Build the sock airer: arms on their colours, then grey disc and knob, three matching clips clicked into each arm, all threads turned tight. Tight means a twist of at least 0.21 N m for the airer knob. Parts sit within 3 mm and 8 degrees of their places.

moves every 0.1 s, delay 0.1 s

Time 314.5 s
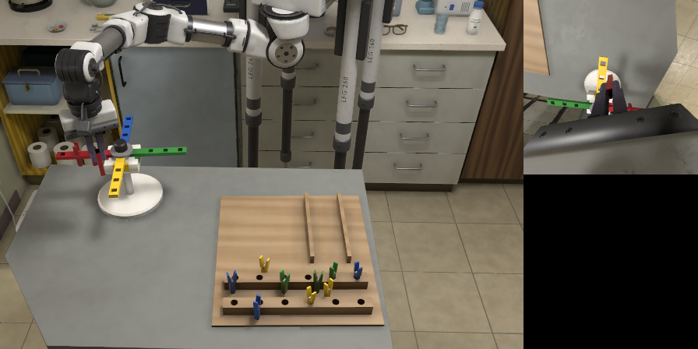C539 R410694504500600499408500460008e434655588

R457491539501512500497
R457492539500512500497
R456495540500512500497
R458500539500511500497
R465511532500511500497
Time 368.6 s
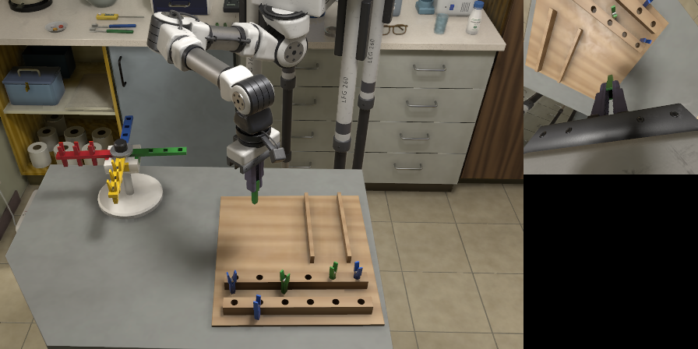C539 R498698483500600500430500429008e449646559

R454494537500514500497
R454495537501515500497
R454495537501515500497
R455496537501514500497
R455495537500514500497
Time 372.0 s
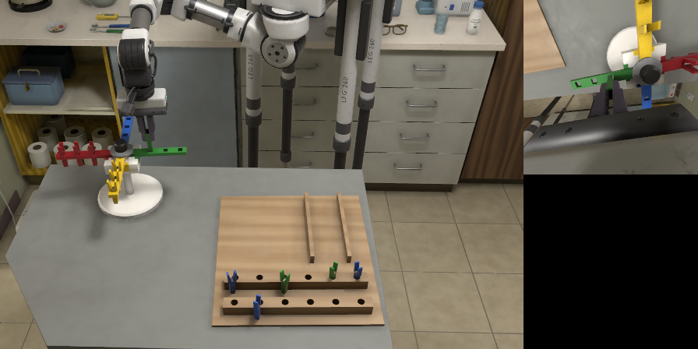C539 R434706536500600500400500494008e435652626

R500500500500500500497
R500501500500500500497
R500507500500500500497
R500513500500500500497
R500517500500500500497
R500517500500500500497
R500514500500500500497
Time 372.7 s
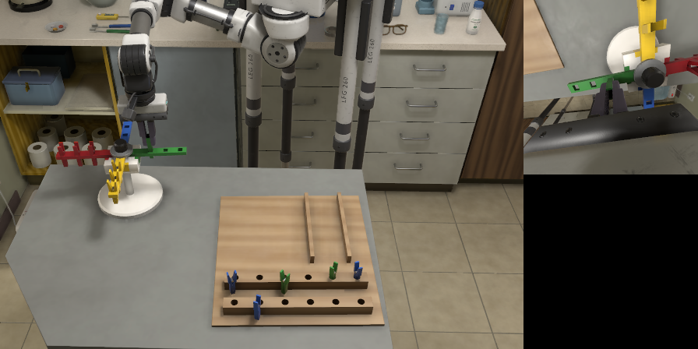C539 R434711536500600500400500494008e435654626

R500511500500500500497
R500510500499500500497
R500513500500500500497
R500513499500500500497
R500513499501500499497
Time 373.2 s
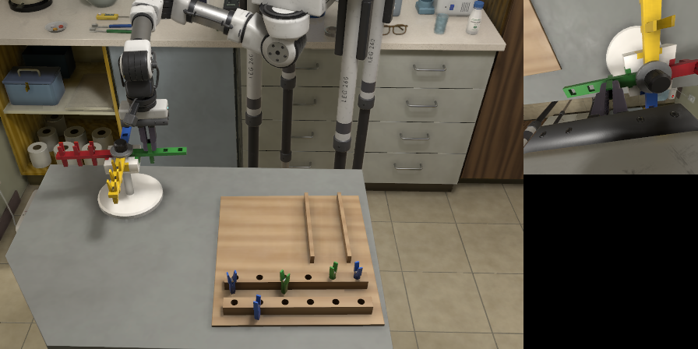C539 R434714536500600499400499494008e434655626

R500513499500500499500
hold
R500512499500500499497
R500506499
R500499499
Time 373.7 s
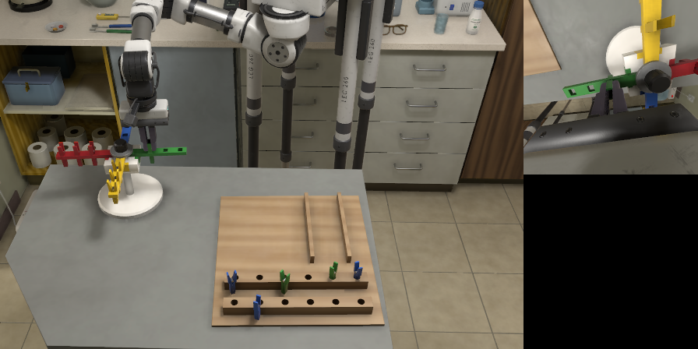C539 R434714536499600500400499494008e434655626

R500497499500500500497
R500497499500500500497
hold
hold
R500498499500500500516
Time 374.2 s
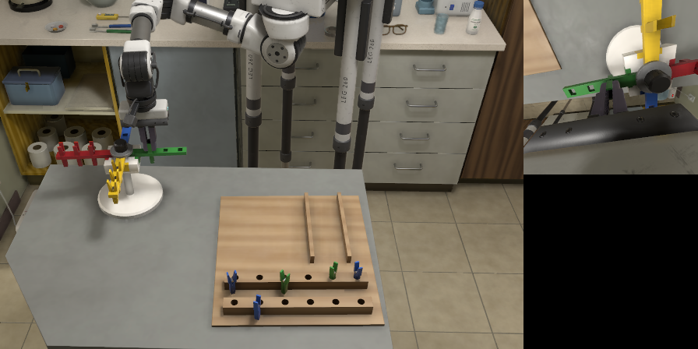C539 R434714536500600500400500494008e434655626

R500499499
hold
R500500500
hold
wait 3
R500491500
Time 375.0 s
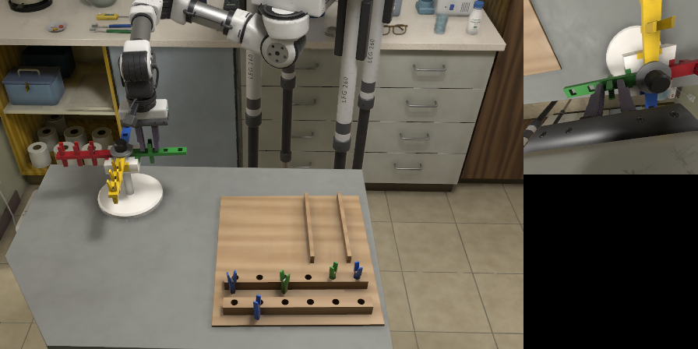C539 R434714536500600500400500494024e434655626

R501480499
R506467494500496500500
R513461487500492500500
R523466477500490500500
R531477469500490500500
